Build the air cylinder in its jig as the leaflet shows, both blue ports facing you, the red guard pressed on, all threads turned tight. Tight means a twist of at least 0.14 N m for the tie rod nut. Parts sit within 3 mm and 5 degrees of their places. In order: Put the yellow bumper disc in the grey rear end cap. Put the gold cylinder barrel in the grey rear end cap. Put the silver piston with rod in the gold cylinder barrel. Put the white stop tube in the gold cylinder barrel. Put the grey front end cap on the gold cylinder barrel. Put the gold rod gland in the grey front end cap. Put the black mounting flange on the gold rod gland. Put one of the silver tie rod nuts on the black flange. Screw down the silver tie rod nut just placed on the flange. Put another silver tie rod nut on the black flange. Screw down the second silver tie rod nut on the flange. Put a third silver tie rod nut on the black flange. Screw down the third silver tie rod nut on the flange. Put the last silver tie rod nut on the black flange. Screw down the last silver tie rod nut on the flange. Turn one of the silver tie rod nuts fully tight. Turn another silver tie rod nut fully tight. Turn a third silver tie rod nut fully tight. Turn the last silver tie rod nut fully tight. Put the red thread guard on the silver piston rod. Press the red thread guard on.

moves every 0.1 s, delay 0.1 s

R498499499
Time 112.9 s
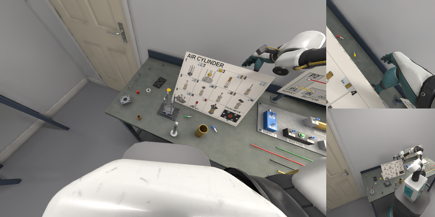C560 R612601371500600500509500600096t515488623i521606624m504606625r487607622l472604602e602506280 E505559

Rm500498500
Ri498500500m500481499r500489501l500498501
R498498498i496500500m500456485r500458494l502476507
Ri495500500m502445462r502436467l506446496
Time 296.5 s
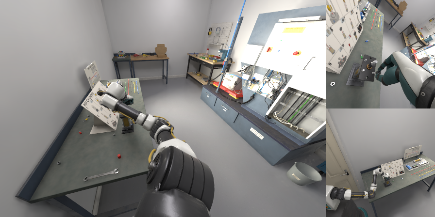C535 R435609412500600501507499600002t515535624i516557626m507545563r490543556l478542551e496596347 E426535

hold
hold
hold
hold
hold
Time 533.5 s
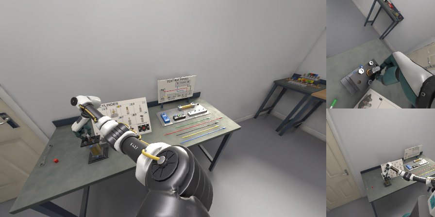C535 R381628367500600500426500433005t516532624i516560626m507545570r490541563l478541556e453588331 E426535

R501498498t491501500i509499500
Rt489505500i511495500
Rt492506500i508494500
Rt498508500i501492499
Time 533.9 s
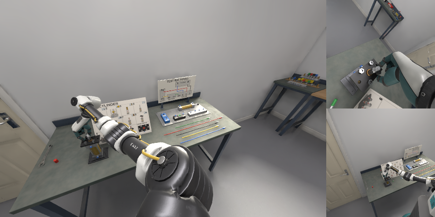C535 R381628367500600500426500433004t506533624i526559626m507545570r490541563l478541556e453588331 E426535

Rt506510499i496489498
Rt510512498i494487496
Rt511507499i496492498
Ri496493497
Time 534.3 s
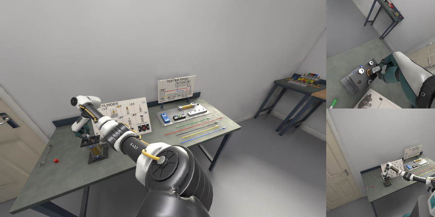C535 R380628367500600500426500433000t506539624i525552626m507545570r490541563l478541556e453588331 E426535

hold
Rt510508497i496492496
Rt511509497i496491496
Rt511510496i496490496
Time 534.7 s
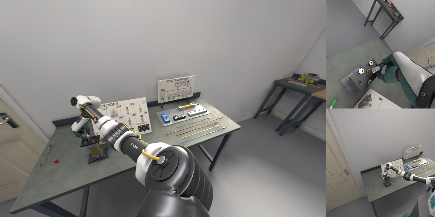C535 R380628367500600500426500433000t508537625i523554626m507545570r490541563l478541556e453587331 E426535

Rt510511496i496489496
Rt509513496
hold
Rt503500500i499501500
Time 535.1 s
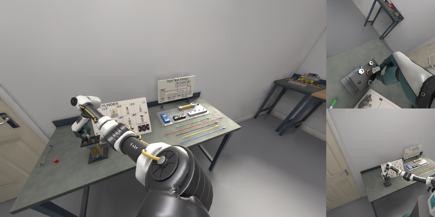C535 R380628367500600500426500433002t513534625i517557626m507545570r490541563l478541556e453588331 E426535

Rt502497500i499504500
Rt501496499i500505499
Rt498497499i503503499
Rt492500500i507500500
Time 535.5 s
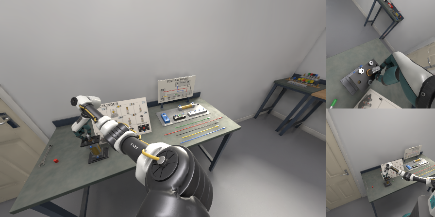C535 R381628367500600500426500433006t516532625i515560626m507545570r490541563l478541556e453588331 E426535

Rt489504500i511497500
Rt490506500i510494500
Rt496507500i504493500
Rt504509499i498491498
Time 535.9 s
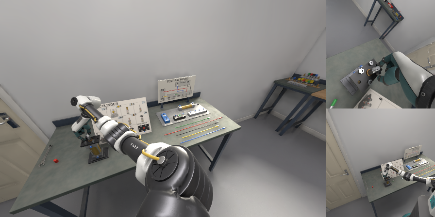C535 R381628367500600500426500433003t505534624i526559626m507545570r490541563l478541556e453588331 E426535

Rt509511498i494488496
Rt511507499i495491497
hold
Rt510507499
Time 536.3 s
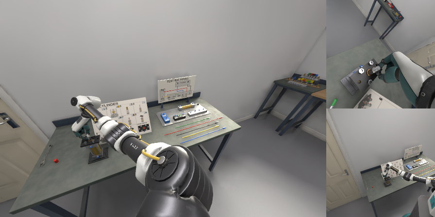C535 R380628367500600500426500433000t507539624i524553626m507545570r490541563l478541556e453588331 E426535

Rt510508498i496492497
Rt510509497i496491496
Rt510510496i495490495
Rt510511496
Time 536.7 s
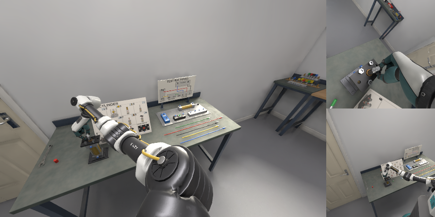C535 R380628367500600500426500433000t509536625i521555626m507545570r490541563l478541556e453588331 E426535

Rt510512496
Ri500488496
Rt503500499i498501500
Rt502498499i498503500
